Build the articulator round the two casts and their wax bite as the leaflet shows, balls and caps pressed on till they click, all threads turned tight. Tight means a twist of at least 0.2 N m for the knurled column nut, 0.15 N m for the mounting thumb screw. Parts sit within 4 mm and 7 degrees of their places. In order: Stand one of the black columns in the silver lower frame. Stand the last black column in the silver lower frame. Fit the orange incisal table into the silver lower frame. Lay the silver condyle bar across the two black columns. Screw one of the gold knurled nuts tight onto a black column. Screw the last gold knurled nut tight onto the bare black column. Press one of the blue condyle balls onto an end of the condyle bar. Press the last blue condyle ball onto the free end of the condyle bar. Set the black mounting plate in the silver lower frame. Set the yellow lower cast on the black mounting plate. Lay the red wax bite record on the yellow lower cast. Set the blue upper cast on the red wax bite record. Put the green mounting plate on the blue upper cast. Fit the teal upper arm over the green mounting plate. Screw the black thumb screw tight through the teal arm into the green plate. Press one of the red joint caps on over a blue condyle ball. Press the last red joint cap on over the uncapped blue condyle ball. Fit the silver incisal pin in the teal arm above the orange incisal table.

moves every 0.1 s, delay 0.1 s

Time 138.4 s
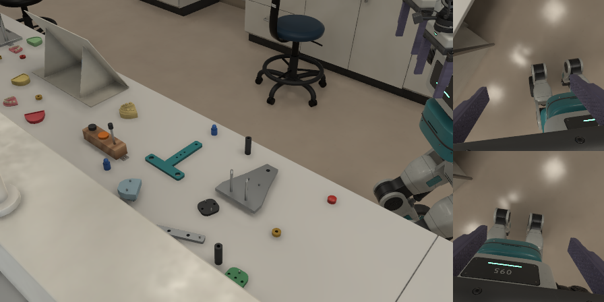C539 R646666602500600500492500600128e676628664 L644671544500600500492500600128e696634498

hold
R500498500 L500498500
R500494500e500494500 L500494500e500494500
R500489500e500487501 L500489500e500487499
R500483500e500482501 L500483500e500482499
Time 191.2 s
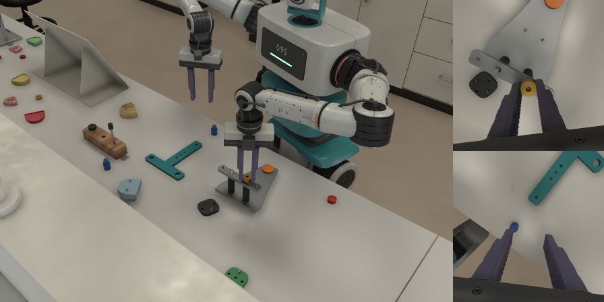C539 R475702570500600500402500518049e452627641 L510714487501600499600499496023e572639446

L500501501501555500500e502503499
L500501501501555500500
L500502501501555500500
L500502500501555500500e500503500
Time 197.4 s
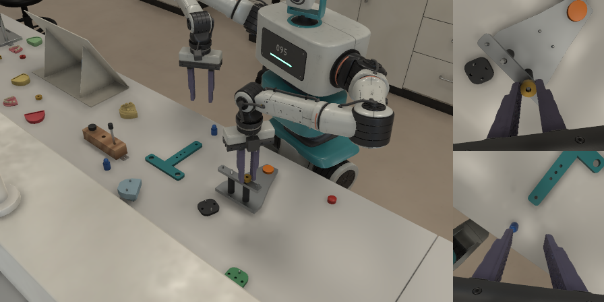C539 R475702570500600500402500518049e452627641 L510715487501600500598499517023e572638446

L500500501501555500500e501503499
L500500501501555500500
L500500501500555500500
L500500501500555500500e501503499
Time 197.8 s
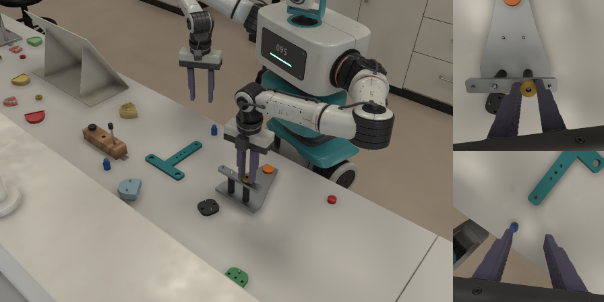C539 R475702570500600500402500518049e452627641 L510715487500600499579499438023e572640446

L500500501501555500500
L500500501501556500500
L500500500500556500500e502502499
L500500500500551500510
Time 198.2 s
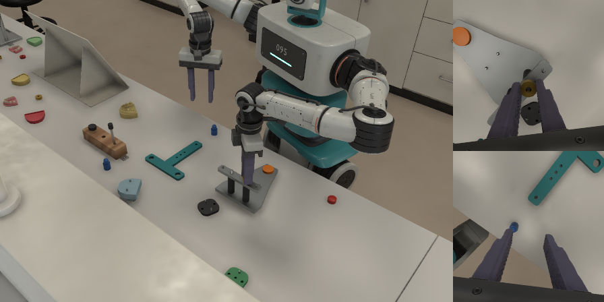C539 R475702570500600500402500518049e452627641 L510715487500600499506499400023e572642445

L500500500501531500509
L500500500501511500500
hold
L500500500500496500500
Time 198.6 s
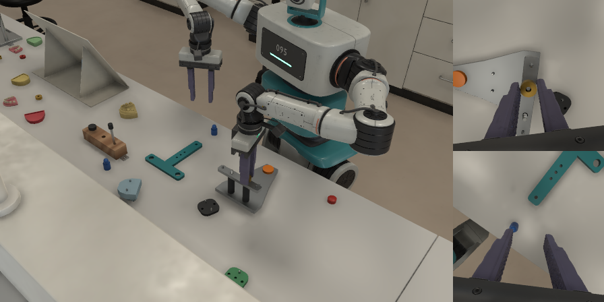C539 R475702570500600500402500518049e452627641 L510715487499600500457500410033e573643445

L500500500500476500500
L500500500500455500500e499495501
L500500500500447499500
L500500500500445500500
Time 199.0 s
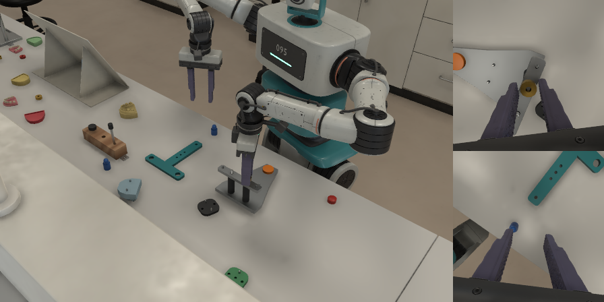C539 R475702570500600500402500518049e452627641 L510715487500600500492500400032e573642445

L500501500500445500500e500496501
L500500500500445500500
L500499500500445500500
L500500500500445500500e499496501
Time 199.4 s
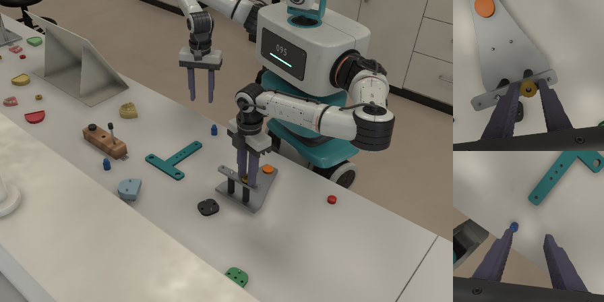C539 R475702570500600500402500518049e452627641 L510715487500600500569500427032e572640446

L500500500500445499500
L500500500500445499500
L500500500499445500500e499496501
L500500500499445500500
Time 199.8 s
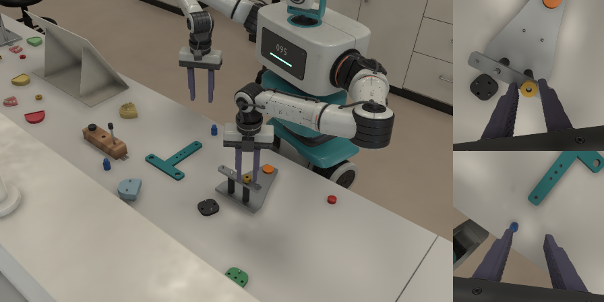C539 R475702570500600500402500518049e452627641 L510715487501600500600499503032e572639446

L500500500500445500500e501494501
L500500500500445500500
L500500500500445500500
L500500500500445500500e500496501
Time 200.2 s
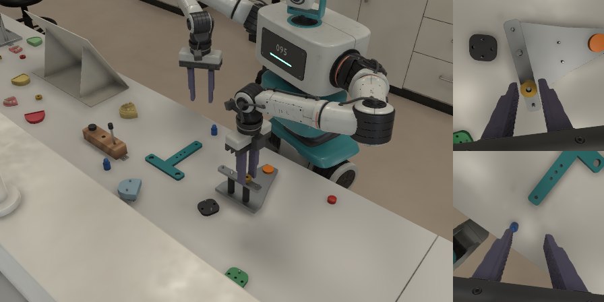C539 R475702570500600500402500518049e452627641 L510715487500600500564500577032e572637446

L500500500500445500500
L500500500500445500500
L501500500500445500500e501495501
L500500500500445500500
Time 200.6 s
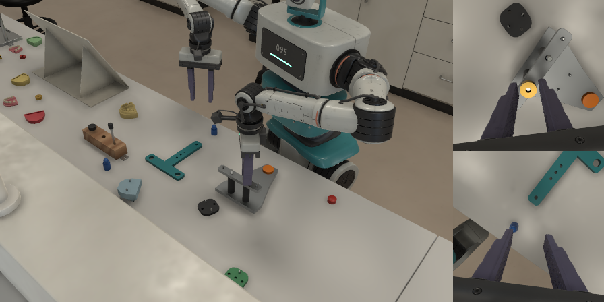C539 R475702570500600500402500518049e452627641 L510715487500600500485500599032e572636446

L500500500500445500500
L500500500500444500500e500494502
L500500500500444500500
L500500501500445500500
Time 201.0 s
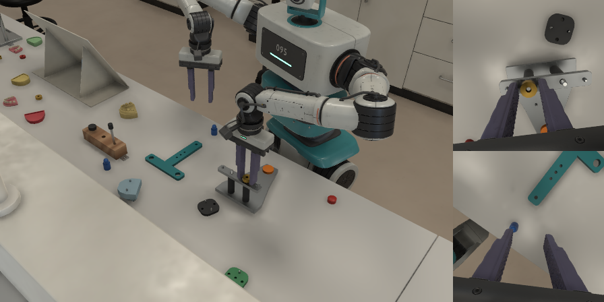C539 R475702570500600500402500518049e452627641 L510715487500600500416500554032e572633447

L500500500500445500500e499494502
L500500500500449500468
L500499500500469500500
L500500500500489500500
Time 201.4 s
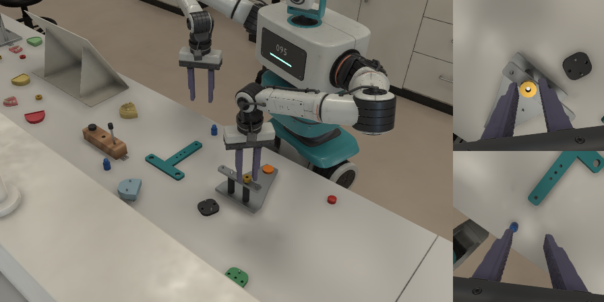C539 R475702570500600500402500518049e452627641 L510715487500600500403500475032e572631448

hold
hold
hold
hold
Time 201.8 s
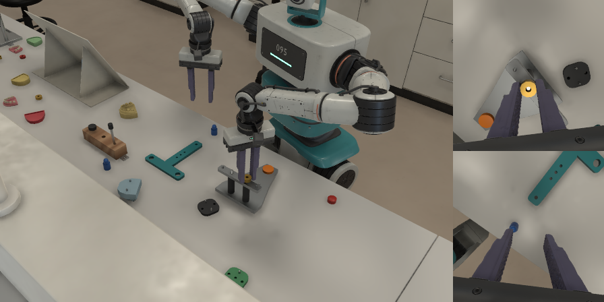C539 R475702570500600500402500518049e452627641 L510715487500600500406500466023e572631448

hold
L500500500500524500500
L500500500501547500500e501503499
L500500500501554500500
L500500500500555500500
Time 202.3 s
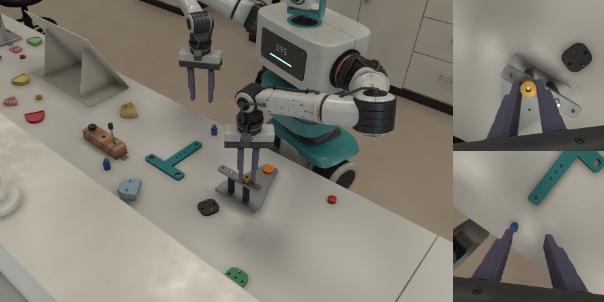C539 R475702570500600500402500518049e452627641 L510715487500600500401500511023e572632448

L500500500500556500500e499505499
L500500500501555500500
L499500500501555500500e500503499
L499500500500555500500
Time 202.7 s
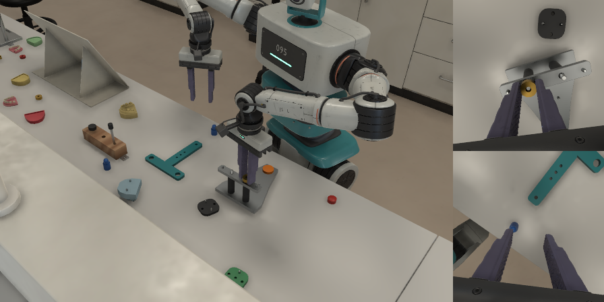C539 R475702570500600500402500518049e452627641 L510715487501600500434500575023e572634447

L499500500500555501500
L499500500501555501500e501505499
L499500501501555500500
L499500501500555500500
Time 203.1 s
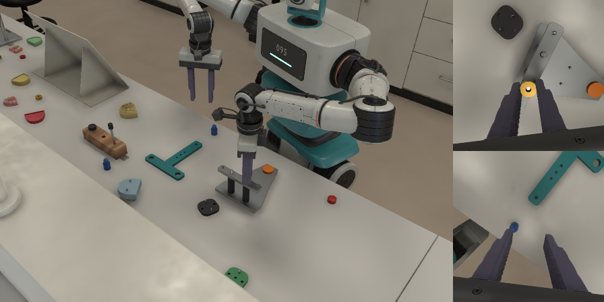C539 R475702570500600500402500518049e452627641 L510715487501600500522500597023e572636446

L500500501501556500500e500503499
L500500501501556500500
L500500501501555500500
L500500501501555500500e501503499
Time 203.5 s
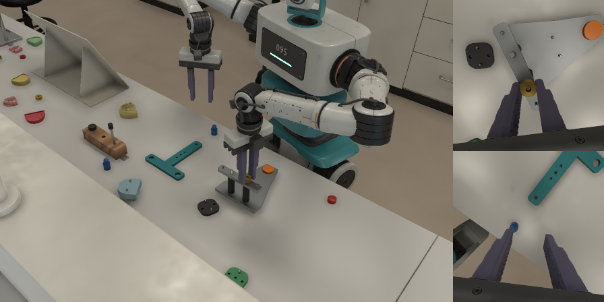C539 R475702570500600500402500518049e452627641 L510715487501600499588500547023e572638446

L500500501501555500500
L500500501501555500500
L500500501501555500500e501504499
L500500501501555500500
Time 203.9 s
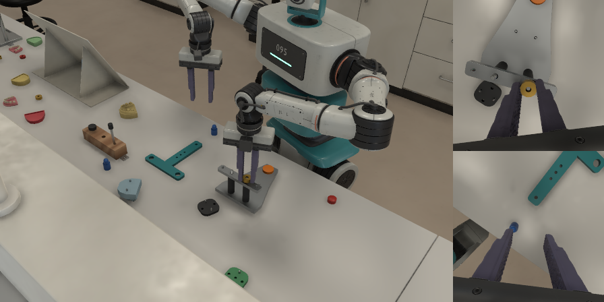C539 R475702570500600500402500518049e452627641 L510715487500600499594499466023e572640446

L500500501500555500500e500501500
L500500501500555500500
L500500501501555500500
L500500501501555500500e500503500
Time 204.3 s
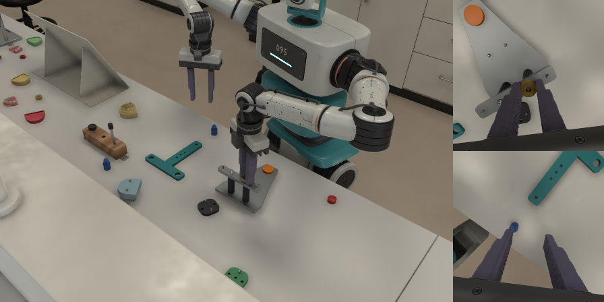C539 R475702570500600500402500518049e452627641 L510715487500600499537499407023e572641445

L500500500500556500500
L500500500500552500510
L500500500500531500509
L500500500500511500500
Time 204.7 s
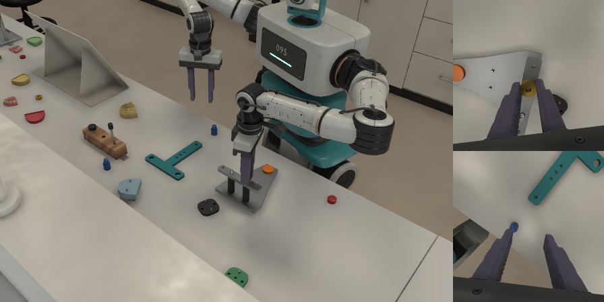C539 R475702570500600500402500518049e452627641 L510716487499600499461499408027e573643445

hold
L501501500500496500500
L500501500500475500500e499496501
L500500500500454500500
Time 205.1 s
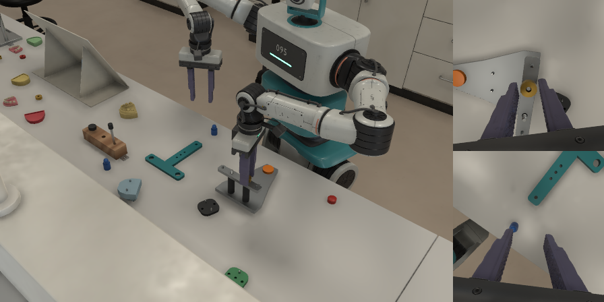C539 R475702570500600500402500518049e452627641 L510716487499600499464499407032e573643445

L500499500500446500500
L500500500500445500500e499496501
L500500500500444500500
L500500500500444500500
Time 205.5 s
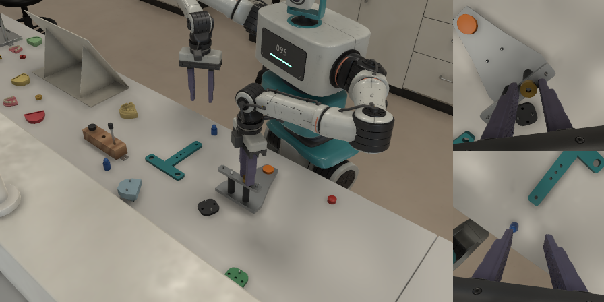C539 R475702570500600500402500518049e452627641 L510716487500600499544499410032e572641445

L500500500500444500500e499495501
L500500500500444500500
L500499500500444500500
L500500500500444500500e500496501
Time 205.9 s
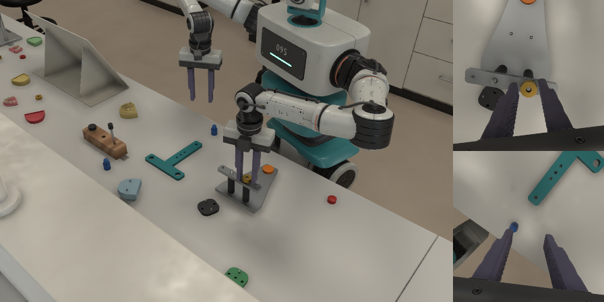C539 R475702570500600500402500518049e452627641 L510716487500600499597500474032e572640446

L500500499500444500500
L500500500500445500500
L500500500500445500500e498495502
L500500500500444499500
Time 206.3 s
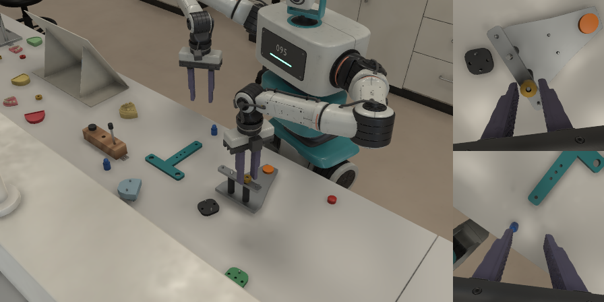C539 R475702570500600500402500518049e452627641 L510716487500600500583500556032e572639446

L500500500500444500500
L500500500500444500500e501495501
L500500500500444500500
L500500500500444500500
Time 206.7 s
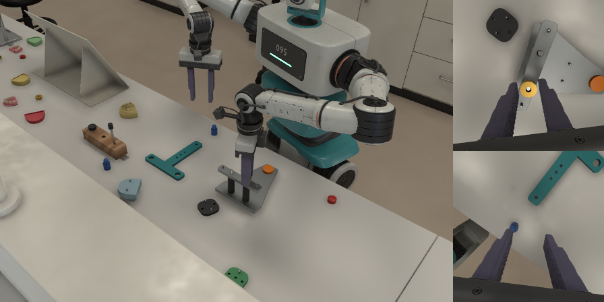C539 R475702570500600500402500518049e452627641 L510716487500600500512500599032e572637446

L500500500500444500500e500496501
L500500500500445500500
L500500501500445500500e499494502
L500500500500448500468
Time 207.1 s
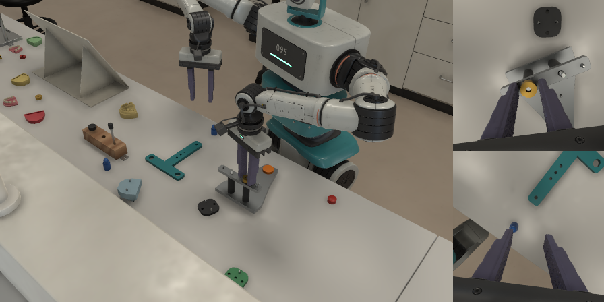C539 R475702570500600500402500518049e452627641 L510716487500600500433500574032e572635447

L500500500500468500500
L500500500501489500500
hold
L500500500500500500500
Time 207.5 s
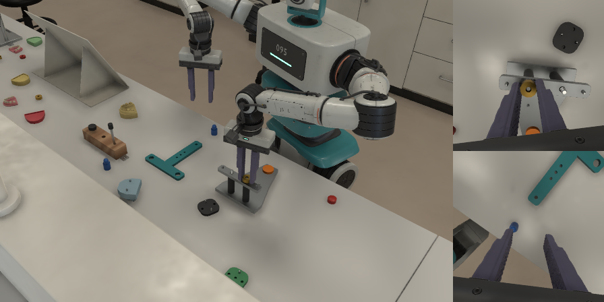C539 R475702570500600500402500518049e452627641 L510716487500600501409500542023e573634447

hold
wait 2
L500500500500524500500
L500500500500548500500e499502500
L500500500500555500500
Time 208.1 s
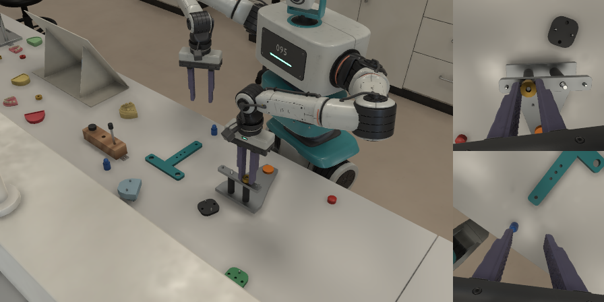C539 R475702570500600500402500518049e452627641 L510716487500600501423500564023e573634447

L500500500500555500500
L500500500500556500500e499503499
L500500500500556500500
L500500500500556500500
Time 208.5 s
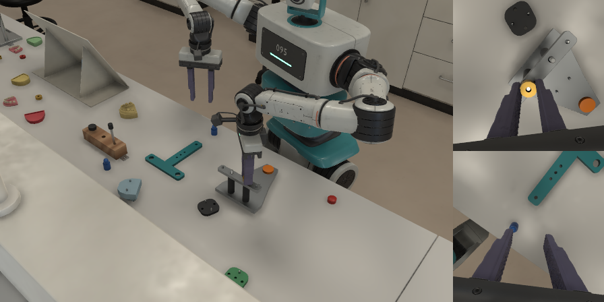C539 R475702570500600500402500518049e452627641 L510716487501600500497500600023e572636447

L500500500500556500500e499503500
L500500501500556500500
L500500501501556500500
L500500501501556500500e501502499
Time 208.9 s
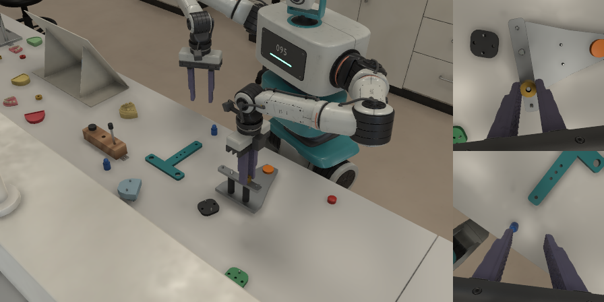C539 R475702570500600500402500518049e452627641 L510716487501600500574500568023e572638446

L500500501501556500500
L500500501500556500500
L500500501500556500500
L500500501501556500500e500502500
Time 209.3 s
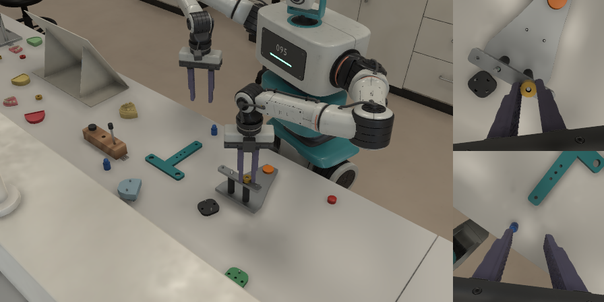C539 R475702570500600500402500518049e452627641 L510716487500600499599500488023e572639446

L500500501501555500500
L500500500500555500500
L501500500500556500500e500503500
L501500500500556500500
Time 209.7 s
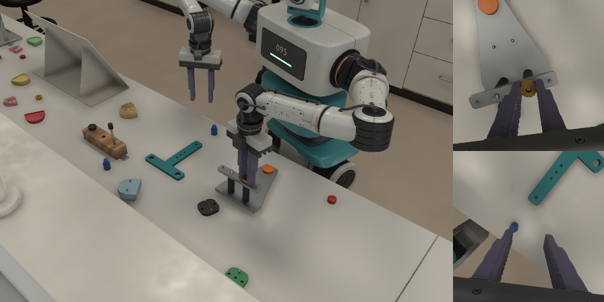C539 R475702570500600500402500518049e452627641 L510716487500600499557499418023e572641445

L500500500500556500500
L500500500500556500500e500502500
L500500500500552500510
L500500500500532500509
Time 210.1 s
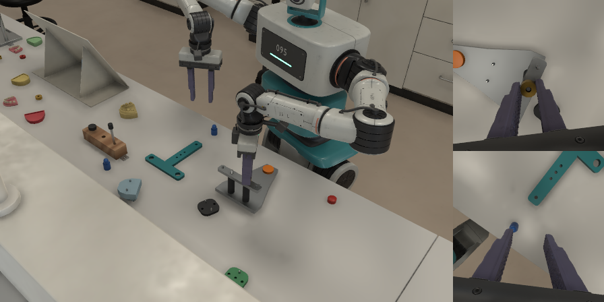C539 R475702570500600500402500518049e452627641 L510716487499600499485499401023e572642445

L501500500500511500500
hold
L500500500500496500500
L499500500500476500500
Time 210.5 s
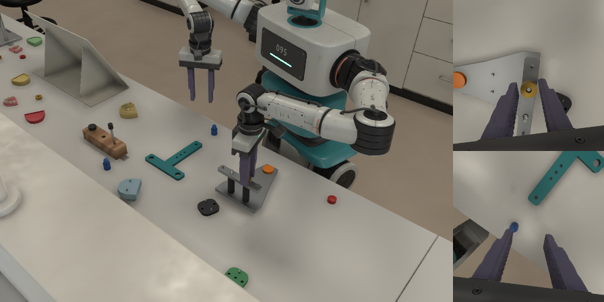C539 R475702570500600500402500518049e452627641 L510716487499600500457499410032e573643445

L500500500500455499500e498495501
L500500500500446499500
L499500500500444500500
L500501500500444500500e501496500
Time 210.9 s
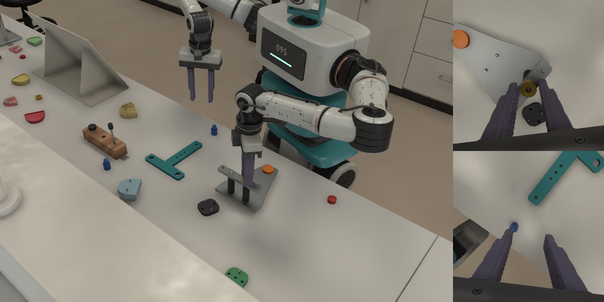C539 R475702570500600500402500518049e452627641 L510716487500600499523499403032e572642445

L500500500500444500500
L500499500499444500500
L500500500499444500500e499495501
L500500500500444500500
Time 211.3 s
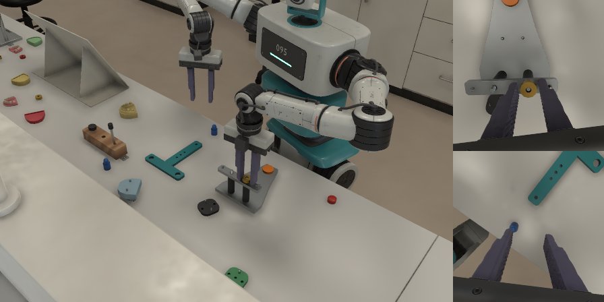C539 R475702570500600500402500518049e452627641 L510716487501600499589499454032e572641446

L500500500500444500500
L500500500500445500500e500496501
L500500500500445500500
L500500500500444500500
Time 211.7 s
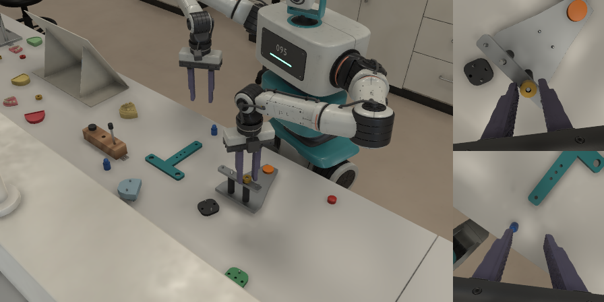C539 R475702570500600500402500518049e452627641 L510716487501600500593500537032e572639446

L500500500500444500500e500496501
L500500500500444500500
L500500500500444500500
L501500500500444499500e500495501
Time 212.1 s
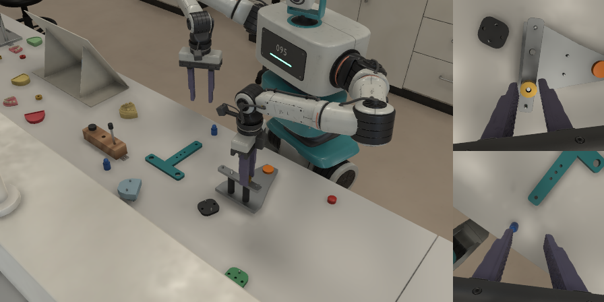C539 R475702570500600500402500518049e452627641 L510716487500600500532500595032e572637446

L500500500500444499500
L499500500500445500500
L500500500500445500500e501495501
L501500500500444500500
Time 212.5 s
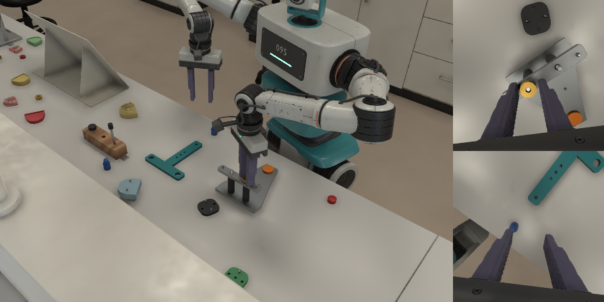C539 R475702570500600500402500518049e452627641 L510716487500600501450500587032e572636446

L500499500500448500468
L500500500500468500500
L500500500500489500500
hold
